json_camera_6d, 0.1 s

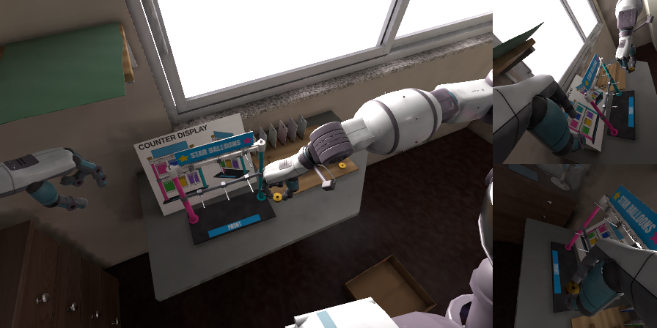R 99 96 770, 5 64 77, -98 -10 15, 11, tips 22 37 153, 24 80 154, 9 56 79. L -352 61 553, 15 49 86, -53 78 -34, 20, tips 22 -30 153, 23 -86 155, 8 -54 93. Base. Camera 865, -5 -64 -77
{"right": {"position": [0.099, 0.096, 0.770], "rotation": [-0.177, 0.764, -0.620, -0.983, -0.104, 0.151], "gripper": 0.011, "thumb": [0.022, 0.037, 0.153], "index": [0.024, 0.080, 0.154], "middle": [0.009, 0.056, 0.079]}, "left": {"position": [-0.352, 0.061, 0.553], "rotation": [0.835, 0.401, -0.377, -0.528, 0.776, -0.344], "gripper": 0.020, "thumb": [0.022, -0.030, 0.153], "index": [0.023, -0.086, 0.155], "middle": [0.008, -0.054, 0.093]}, "base": [0.000, 0.000, 0.000]}

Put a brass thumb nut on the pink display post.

{"right": {"position": [0.056, 0.092, 0.731], "rotation": [-0.205, 0.760, -0.617, -0.978, -0.127, 0.168], "gripper": 0.000, "thumb": [0.024, 0.048, 0.150], "index": [0.025, 0.070, 0.152], "middle": [0.009, 0.055, 0.079]}, "left": {"position": [-0.352, 0.062, 0.553], "rotation": [0.835, 0.401, -0.377, -0.528, 0.777, -0.342], "gripper": 0.020, "thumb": [0.022, -0.030, 0.153], "index": [0.023, -0.087, 0.155], "middle": [0.008, -0.054, 0.094]}, "base": [0.000, 0.000, 0.000]}
